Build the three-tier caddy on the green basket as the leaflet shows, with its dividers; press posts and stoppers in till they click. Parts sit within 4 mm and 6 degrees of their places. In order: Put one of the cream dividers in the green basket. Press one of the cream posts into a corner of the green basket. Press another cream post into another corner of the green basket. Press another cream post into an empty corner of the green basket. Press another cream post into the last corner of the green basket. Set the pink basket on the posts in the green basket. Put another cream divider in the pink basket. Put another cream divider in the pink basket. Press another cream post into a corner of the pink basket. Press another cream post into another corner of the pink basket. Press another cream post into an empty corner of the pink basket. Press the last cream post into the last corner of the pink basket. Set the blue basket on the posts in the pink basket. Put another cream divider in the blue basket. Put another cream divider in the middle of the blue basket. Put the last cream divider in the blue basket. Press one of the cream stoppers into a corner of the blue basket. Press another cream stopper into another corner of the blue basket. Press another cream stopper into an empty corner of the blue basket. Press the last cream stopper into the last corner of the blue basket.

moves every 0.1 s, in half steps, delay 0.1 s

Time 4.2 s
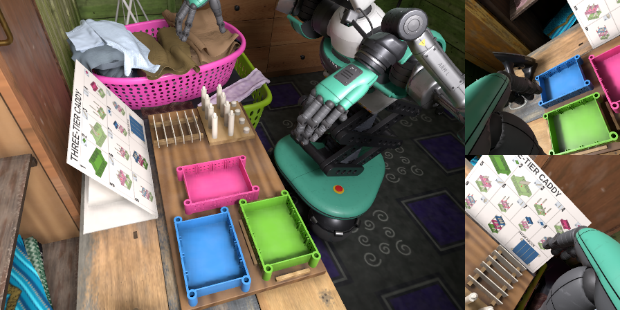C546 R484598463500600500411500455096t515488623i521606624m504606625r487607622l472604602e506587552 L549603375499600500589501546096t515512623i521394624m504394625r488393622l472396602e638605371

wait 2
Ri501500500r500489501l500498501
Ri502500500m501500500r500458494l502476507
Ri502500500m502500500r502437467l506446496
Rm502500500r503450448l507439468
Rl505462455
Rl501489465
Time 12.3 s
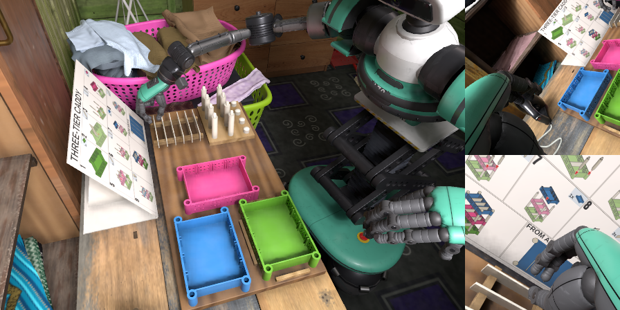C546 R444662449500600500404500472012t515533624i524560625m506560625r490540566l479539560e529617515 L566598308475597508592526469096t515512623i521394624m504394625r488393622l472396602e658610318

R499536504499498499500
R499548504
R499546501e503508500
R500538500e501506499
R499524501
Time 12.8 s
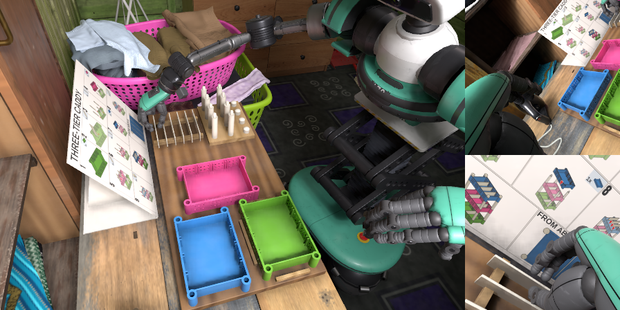C546 R444673450500600500404500471012t515533624i524560625m506560625r490540566l479539560e530620515 L566598308475597508592526469096t515512623i521394624m504394625r488393622l472396602e658611318

R500512500
R501504501
hold
hold
Rt500503500i500497500m500498500
Rt500505500i500495500m500496500
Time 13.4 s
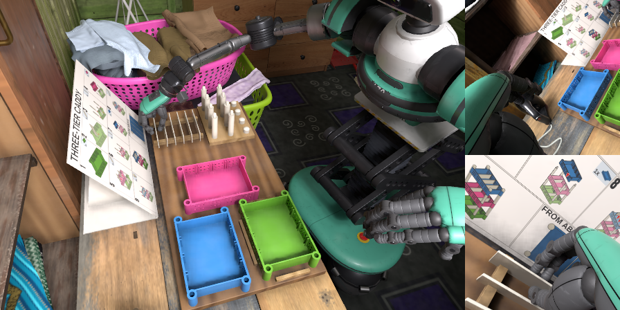C546 R444675450500600500404500471012t515533624i524560625m506560625r490540566l479539560e530620514 L566598308475597508592526469096t515512623i521394624m504394625r488393622l472396602e658611318

Rt500505500i500495500
Rt500505500i500494500m500496500
Rt500504500i500494500m500496500
Ri500497499m500496500
Rt500499500i499499499m500496500
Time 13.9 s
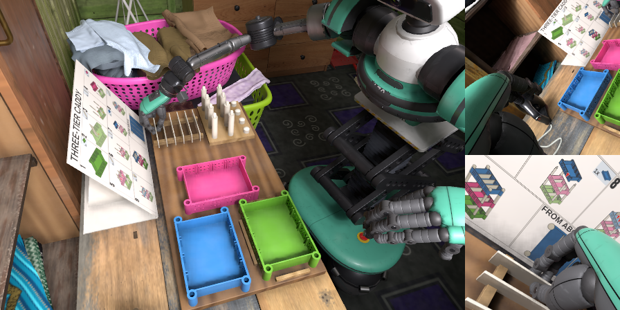C546 R444674450500600500404500471001t515538625i525554626m506554625r490540566l479539560e530620514 L566598308475597508592526469096t515512623i521394624m504394625r488393622l472396602e658611318

Rt501506498i499496498m500499499
Rt501512496i498493498m500498498r500500497l500500498
Rt501516494i498492497m500496497l501500497
R500496500t501514495r500500497
R500484500i498492497r500500497l501501497
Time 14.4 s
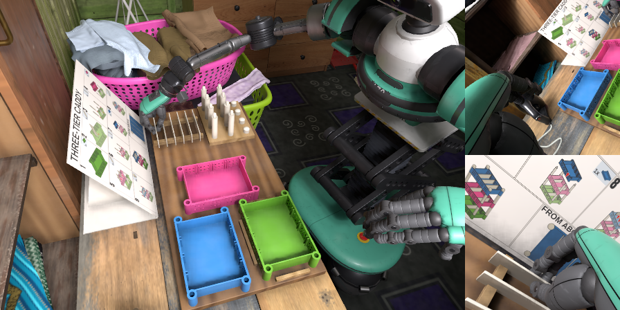C546 R444675450500600500404500471000t515540624i524553626m507554625r490540563l479539557e530620514 L566598308475597508592526469096t515512623i521394624m504394625r488393622l472396602e658611318

R501468499
R508448494500498500500r500500497l500500498
R518434484500492500500r500500497l500500498
R539436462501480501500
R560448441501470501500r500501497l500501498
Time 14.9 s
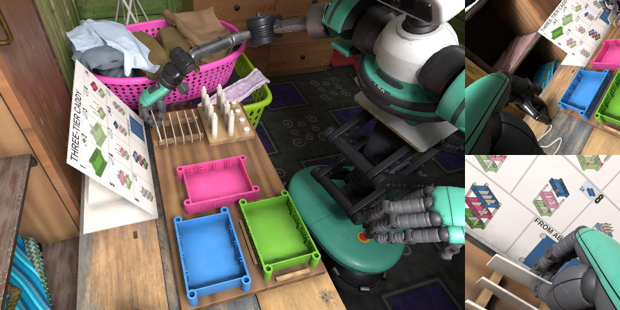C546 R447663447500600500405500467000t515540624i524553626m507554625r491540559l479540554e530617516 L566598308475597508592526469096t515512623i521394624m504394625r488393622l472396602e658610318

R575464425503464500500
R579472421503462500500e496494493
R581480419503460500500m499494497r499501499l500501499e493496487
R582482421501460499500e493500482
R583488419501460499500e491506475
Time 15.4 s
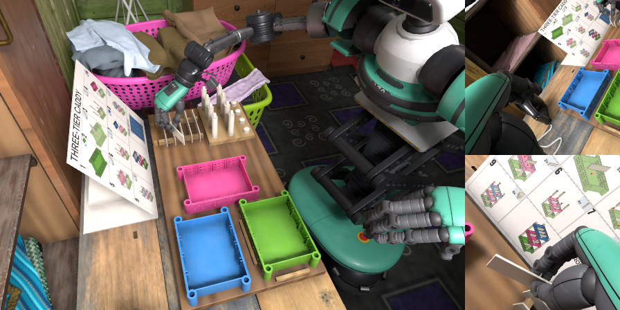C546 R463656430498600502419500442000t515540624i524552626m507554625r490541557l479541552e529616515 L566598308475597508592526469096t515512623i521394624m504394625r488393622l472396602e658610318

R582486418503460500500r500502499
R583490419503462500500
R583490419503462500500
R582492421503460500500
R581492419503460500500
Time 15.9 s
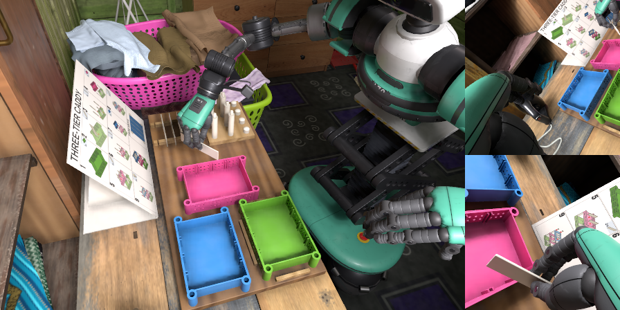C546 R485653409497600504444502417000t515540624i524552626m506554625r490543556l478542551e526618507 L566598308475597508592526469096t515512623i521394624m504394625r488393622l472396602e658610318

R583494419501460499500
R582494421500460500500e492502439
R581496419501460501500e493500435
R581500419503462500500e496500429
R583502419503462500500
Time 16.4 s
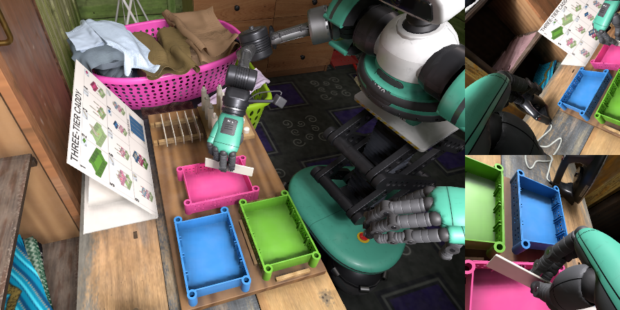C546 R508652386495600505480504402000t515540624i524552626m506554625r490543556l478542551e524620487 L566598308475597508592526469096t515512623i521394624m504394625r488393622l472396602e658610318

R582504421501460501500
R582508421501460501500
R581514422501462499500
R571522432501468499500
R557530447500474500500
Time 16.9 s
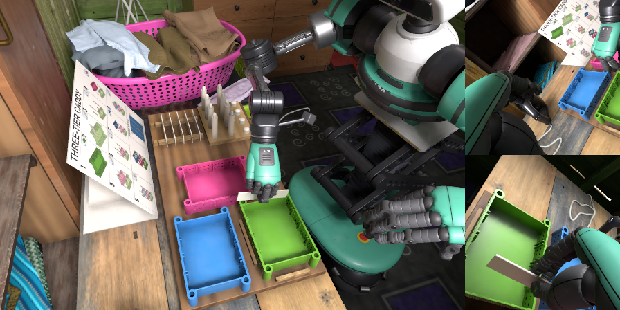C546 R529654365494600506515507401000t515540624i524552626m506554625r490543556l478542551e527621466 L566598308475597508592526469096t515512623i521394624m504394625r488393622l472396602e658610318

R535530467499484501500
R515524484499492501500
R504514496
hold
hold
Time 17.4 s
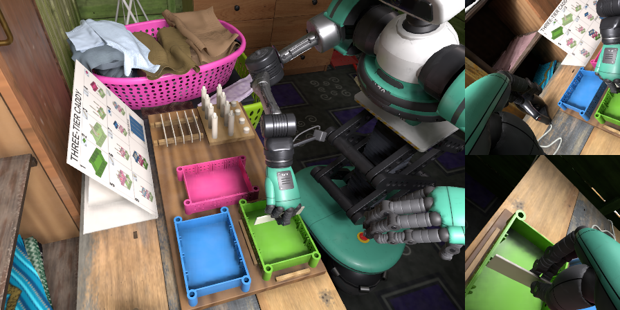C546 R535660359492600505525507403000t515540624i524552626m506554625r490543556l478542551e529623462 L566598308475597508592526469096t515512623i521394624m504394625r488393622l472396602e658610318

hold
R498508493500510500500
R497514486500516500500
R500518486500514500500
R500514492
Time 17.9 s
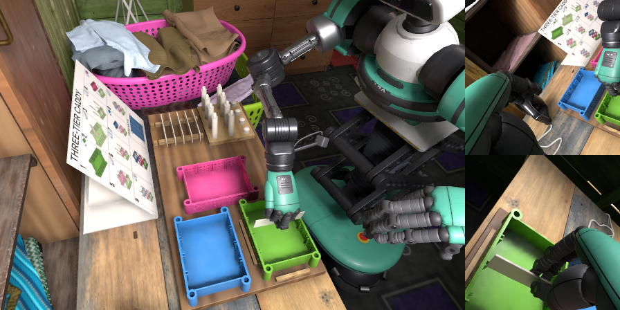C546 R535663357493600506517507402000t515540624i524552626m506554625r490543556l478542551e530623460 L566598308475597508592526469096t515512623i521394624m504394625r488393622l472396602e658610318

R503512497
R504510499500498500500t503513496i498494498
R503510497500496497500
R500510497500496494500
R497512500498496490500e499502501
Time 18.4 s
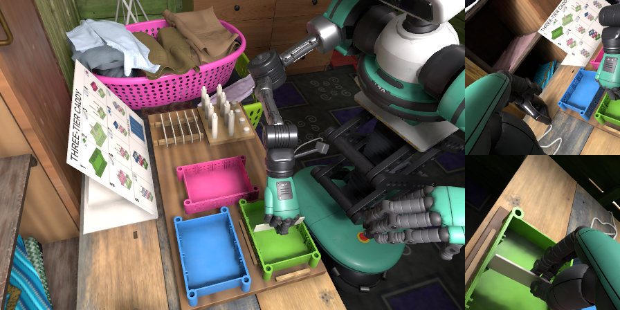C546 R535666356495600506519507402000t515540624i524553626m506554625r490543556l478542551e531625460 L566598308475597508592526469096t515512623i521394624m504394625r488393622l472396602e658610318

R496514501496498490500
R496510501
hold
hold
hold
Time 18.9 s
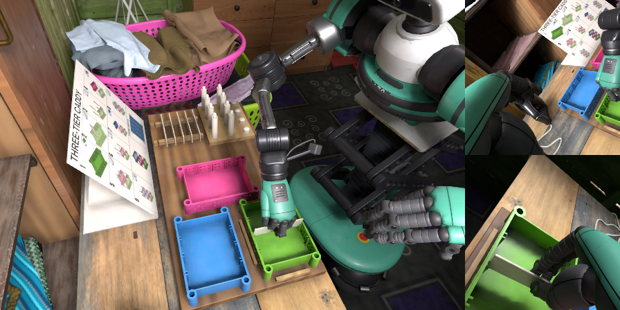C546 R535668356499600504520504402000t515540624i524553626m506554625r490543556l478542551e531625461 L566598308475597508592526469096t515512623i521394624m504394625r488393622l472396602e658610318

R499504501494500494500
R499508504489500492500
R497514506487500493500
R499518504489500495500
R499520504491500497500
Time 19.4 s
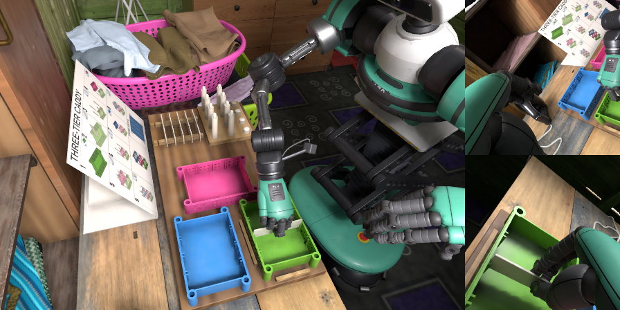C546 R534670356503600497520496402000t515540624i524553626m506554625r490543556l478542551e531628464 L566598308475597508592526469096t515512623i521394624m504394625r488393622l472396602e658611318

R500518503
R501514501497500500500
R500512500
R499508501
hold
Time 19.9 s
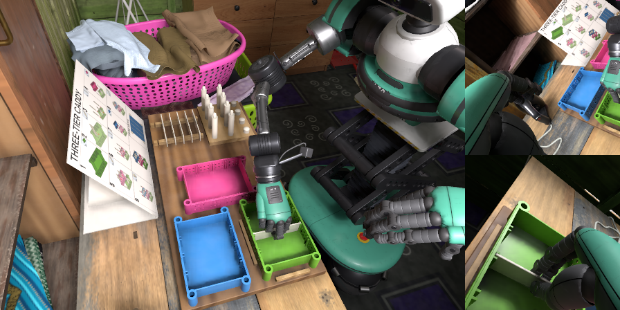C546 R534674357504600493520492402000t515540624i524553626m506554625r490543556l478542551e533631466 L566598308475597508592526469096t515512623i521394624m504394625r488393622l472396602e658610318

hold
Rt501510497i499495499m499495498
Rt500503499i500498499m500498499
Rt500499500i500501500m500501500
Rt500499500
Rt500498500i499502500m500502500
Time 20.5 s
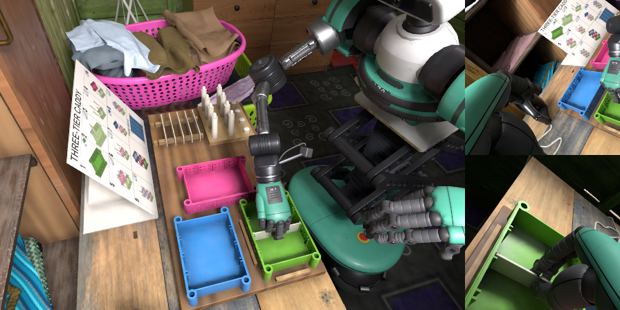C546 R534674357504600493520492402001t515539625i524554626m506555625r490543556l478542551e533631466 L566598308475597508592526469096t515512623i521394624m504394625r488393622l472396602e658611318

Rt500498500i500502500m500502500
Rt501494500i500507500m500506500r500499501l500499501
Rt501490499i500512499m500511500r500500503l500498504
Rt500489500i500512499m500511500r500499504l500499503
Rm500506500r500497505l501498503
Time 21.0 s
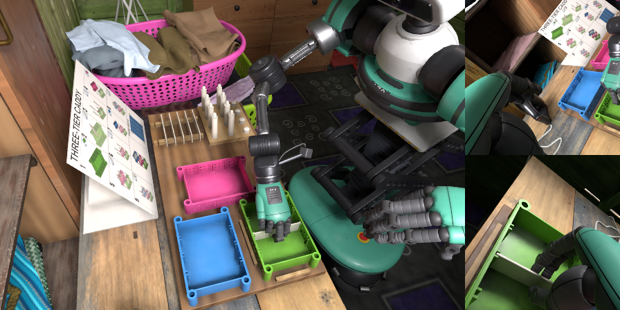C546 R534674357504600493520493402021t515529624i523565625m506566625r490543559l478540554e533632466 L566598308475597508592526469096t515512623i521394624m504394625r488393622l472396602e658610318

Ri500503500r500498506l501499504
Rr500500504
R500496500r500501503l500501503
R500484500r500500502l500500502
R500468500
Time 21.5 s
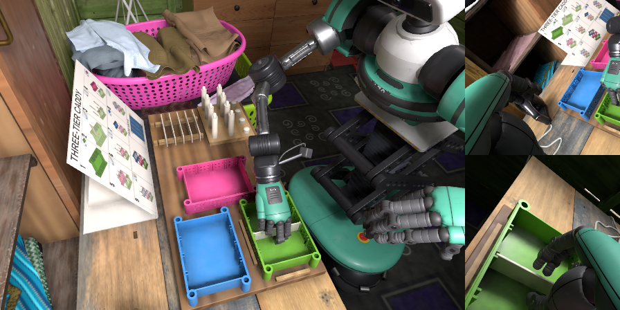C546 R534673357504600493520493402028t515525625i523568625m506568625r490541565l478539559e532631466 L566598308475597508592526469096t515512623i521394624m504394625r488393622l472396602e658610318

R500444503r500499501
R497424511
R484422537500504500500
R470430563503506500500
R461444584503506500500e474476573
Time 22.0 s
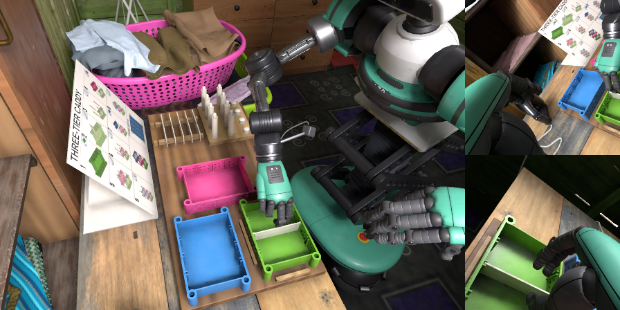C546 R532658362504600493518493402028t515525625i523568625m506568625r490540566l479539560e529627469 L566598308475597508592526469096t515512623i521394624m504394625r488393622l472396602e658610318

R456454594503508500500e478478584
R455464598503508500500e486482589
R454470600503508500500
R452474601503508500500
R452478601504508499500
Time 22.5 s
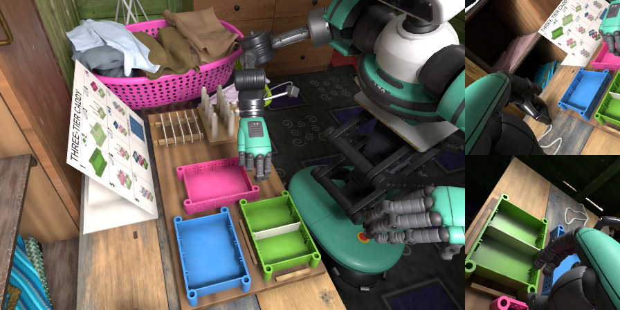C546 R521647386502600494511494401028t515525625i523568625m506568625r490540566l479539560e525622490 L566598308475597508592526469096t515512623i521394624m504394625r488393622l472396602e658610318

R451480603506508500500
R451480603504508501500
R452482604503508500500
R452484604503508500500e523468583
R451488603504508501500e527464579
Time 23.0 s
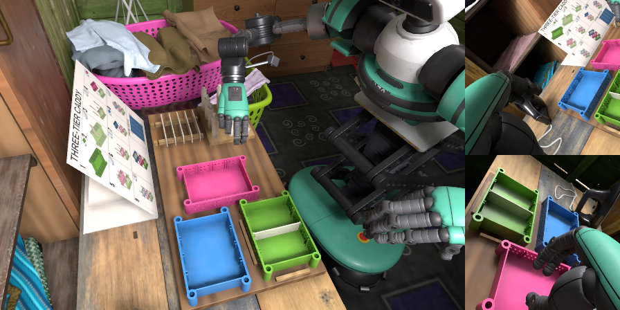C546 R507642415501600497503497400028t515525625i523568625m506568625r490540566l479539560e529616517 L566598308475597508592526469096t515512623i521394624m504394625r488393622l472396602e658611318

R451490603504508501500
R452496604504508499500
R452502601503510500500
R459514588503508500500
R467524569503506500500
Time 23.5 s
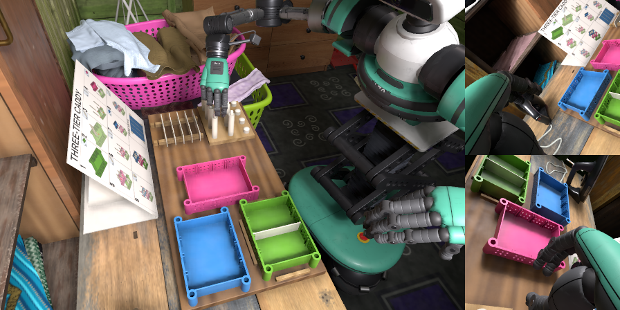C546 R496641439500600499496499400028t515525625i523568625m506568625r490540566l479539560e537609531 L566598308475597508592526469096t515512623i521394624m504394625r488393622l472396602e658610318

R481528543
R490524519
R497516506
hold
hold
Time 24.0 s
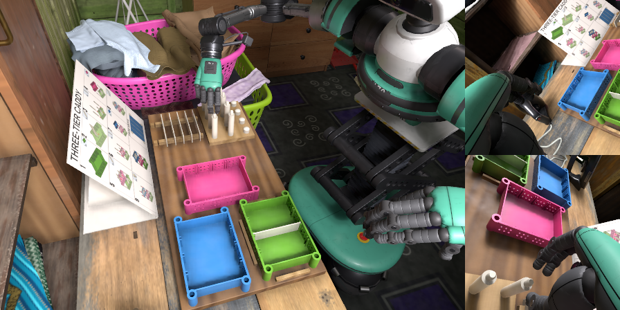C546 R493647446500600500494500400028t515525625i523568625m506568625r490540566l479539560e541607537 L566598308475597508592526469096t515512623i521394624m504394625r488393622l472396602e658610318

hold
R500518497
R499540496501502501500
R499554496
R499554499
R500542500
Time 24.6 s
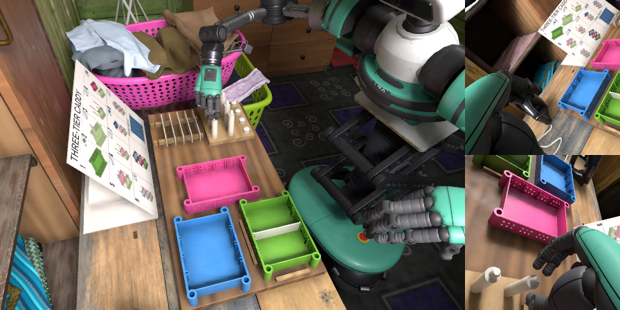C546 R492655446500600501494501400028t515525625i523568625m506568625r490540566l479539560e541609536 L566598308475597508592526469096t515512623i521394624m504394625r488393622l472396602e658610318

R501530501
R501516501
hold
hold
hold
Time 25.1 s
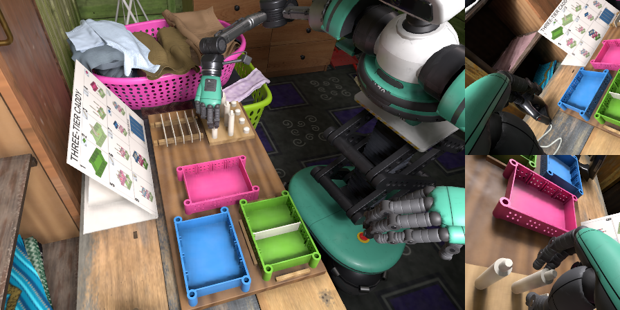C546 R493661446500600501494501400028t515525625i523568625m506568625r490540566l479539560e542610536 L566598308475597508592526469096t515512623i521394624m504394625r488393622l472396602e658610318

Rt500506500i500495500m500495500
Ri500489500m500489500
Rt500506500
Rt500506500i500494500m500495500
Rt501504498i500498499m500499499
R500500500t501513496i499495498m500496498r500500498l500501498
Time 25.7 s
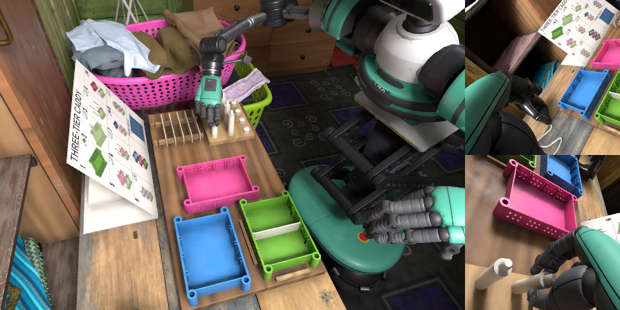C546 R493660446500600501494501400013t515531625i524560626m506559625r490540566l479539560e542610536 L566598308475597508592526469096t515512623i521394624m504394625r488393622l472396602e658610318

Rt502520492i498491496m499491495r500500497l501500497
Rt502522492i498489496m499490495r500500497l501501497
R500492500i498488495r500500497l501501497
R500478500i498488496m500490496r500500497
R503458497r500500497l500500498
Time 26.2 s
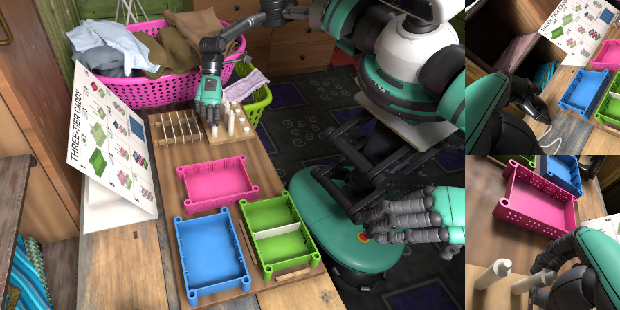C546 R492659446500600501494501400010t514533624i524559625m506558624r490540561l479540555e541610536 L566598308475597508592526469096t515512623i521394624m504394625r488393622l472396602e658610318

R507440490r500500497l500500498
R518434470e487488490
R534440441r500501497l500501498
R548454421
R555466411499500499500
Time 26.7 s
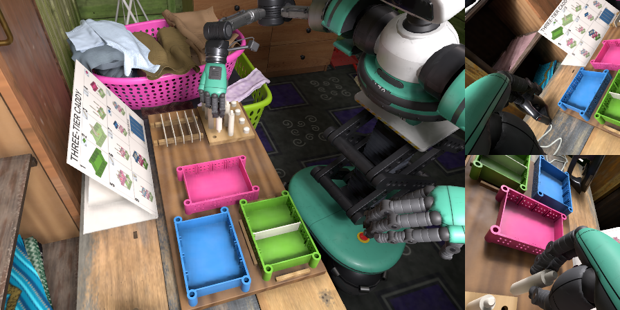C546 R499645435500600501494501400010t514533624i524559625m506558625r490541557l479541552e537610531 L566598308475597508592526469096t515512623i521394624m504394625r488393622l472396602e658610318

R556474407497500500500t503521492r499501499l500501499
R556478404
R558482406
R558482406i497488495r500502499
R559486404e469512417
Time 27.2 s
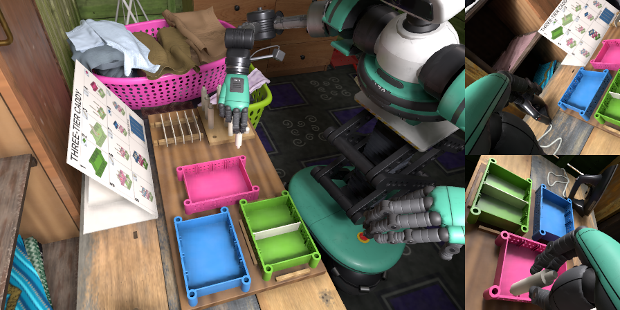C546 R513639411500600500494500400010t515534624i524559625m506558625r490542556l478542551e528616513 L566598308475597508592526469096t515512623i521394624m504394625r488393622l472396602e658610318

R558488403497500500500e472508414
R556488404
R558490406
R559490404
R559492404499500501500
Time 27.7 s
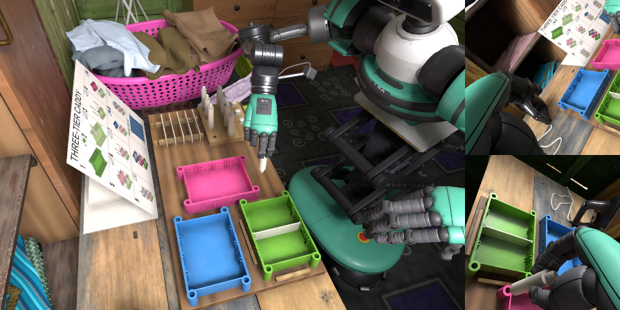C546 R528637386500600499494499400010t515533624i523559625m506558625r490543556l478542551e523618489 L566598308475597508592526469096t515512623i521394624m504394625r488393622l472396602e658610318

R558494406
R558496406496498501500
R558498406
R558500403e521486406
R558504403
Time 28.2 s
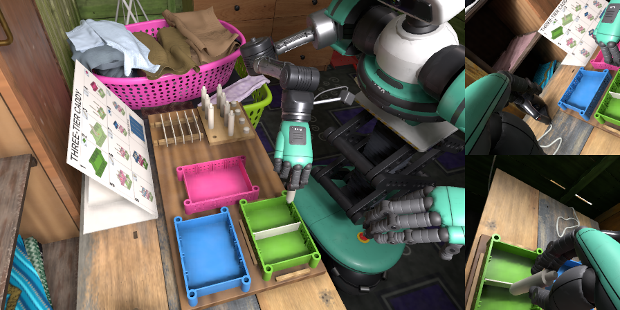C546 R543636360500600498494498400010t515534624i523559625m506558625r490543556l478542551e526616463 L566598308475597508592526469096t515512623i521394624m504394625r488393622l472396602e658610318

R558508406
R552518414
R542526427e534494441
R530530449e521490464
R515528473t503520493e508490486
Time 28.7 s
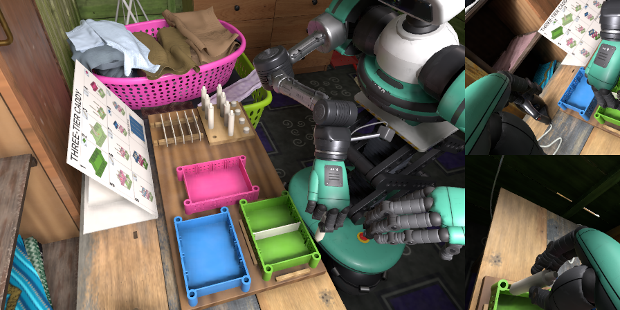C546 R554640341500600498495498400010t515534624i523559625m506558625r490543556l478542551e533614447 L566598308475597508592526469096t515512623i521394624m504394625r488393622l472396602e658610318

R504520490497500500500e500496500
R499508499
hold
hold
hold
R503512503503502503500e496490499
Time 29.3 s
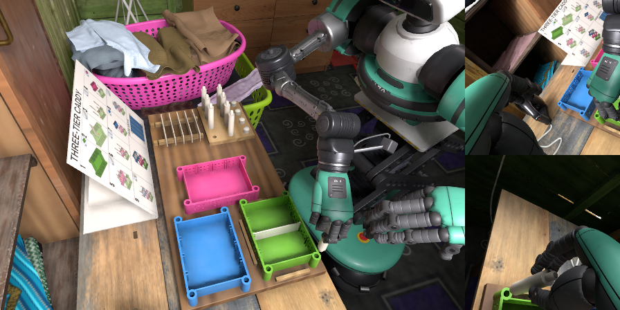C546 R556644339499600497495497400010t515533624i523559625m506558625r490543556l478542551e534612445 L566598308475597508592526469096t515512623i521394624m504394625r488393622l472396602e658610318

R504526501504500504500e494480497
R501528499503500503500e496482499
R497522497e499488499
R497518497e499492499
R496516496e499490499
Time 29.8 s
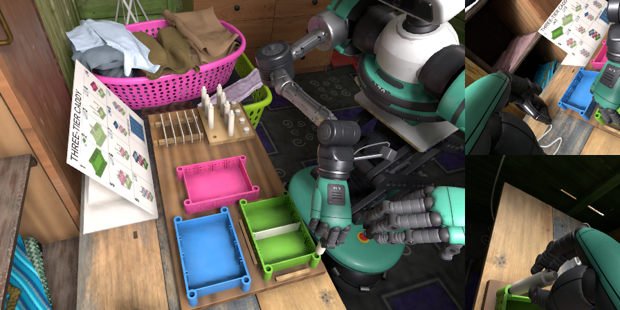C546 R556649339498600499494499400010t515533624i523559625m506558625r490543556l478542551e534609444 L566598308475597508592526469096t515512623i521394624m504394625r488393622l472396602e658610318

R497514497e499490499
R500512500e497492500
hold
hold
hold
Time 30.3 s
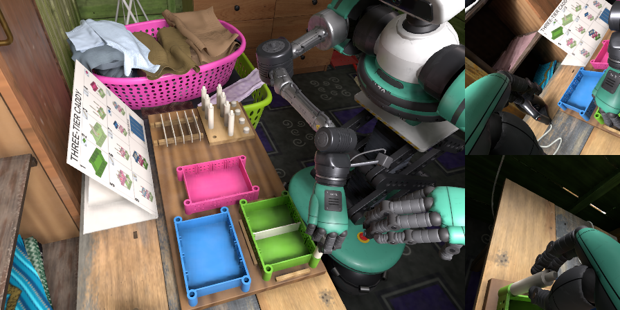C546 R555653338498600499494499400010t515533624i523559625m506558625r490543556l478542551e533607444 L566598308475597508592526469096t515512623i521394624m504394625r488393622l472396602e658610318

hold
R500504500t503524491i498485494m500488494
R500510500t504529488i497483493m499486493
R500514500t504529487m499486492
R500514500t503522492i497486495m499489494l500500499
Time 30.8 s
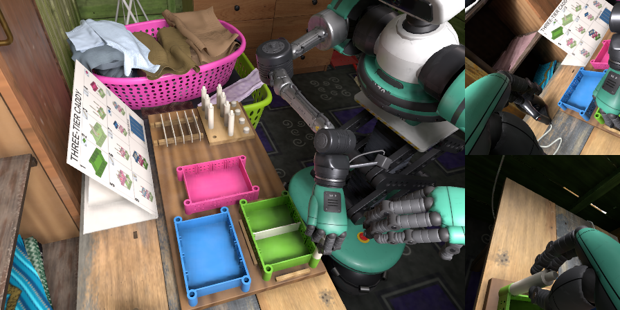C546 R555654338498600499494499400010t515534624i523559625m506558625r490543556l478542551e533608444 L566598308475597508592526469096t515512623i521394624m504394625r488393622l472396602e658610318

R500518500t503521492i498486495m500490495
R500524500t503525490i498484494m500488494
R499530501t503528488i498483493m500487493
R499532501t504530486i498484493
Rt504531486
